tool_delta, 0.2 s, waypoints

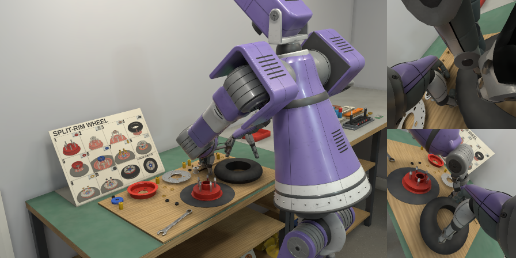R 166 595 1470, 0 100 0, -96 0 28, 96, tips 15 -12 123, 21 106 124, 4 106 125, -13 107 122. L 34 704 1556, 0 100 3, 11 3 -99, 20, tips 16 -22 106, 17 -70 105, 6 -43 74, -10 -40 66. Base. Camera 709, -1 31 95, 100 5 0

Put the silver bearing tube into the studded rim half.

R499501500t500500500i500500500m500500500r500500500 L499504509496500500502t500500500i499496504m500500500r500500500 B500500500
